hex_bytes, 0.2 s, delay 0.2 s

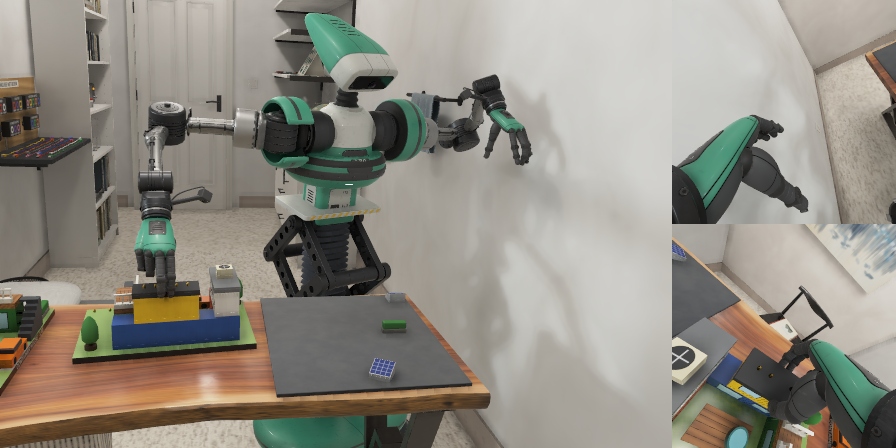R -327 439 1114, 0 100 -1, 28 -1 -96, 51, tips 15 13 124, 24 79 125, 6 79 125, -10 42 56, -22 42 51. L 485 211 1640, 0 100 -1, -56 0 83, 96, tips 15 12 123, 21 -106 124, 4 -106 125, -13 -107 122, -28 -104 102. Base. Camera 1336, 1 25 97, 100 -5 0

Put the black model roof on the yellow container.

8018007EC80080080067B7FE7E1801802822802801821803800800800800800800800800800800800800000800800800800800800800800800800800800800800800800800800
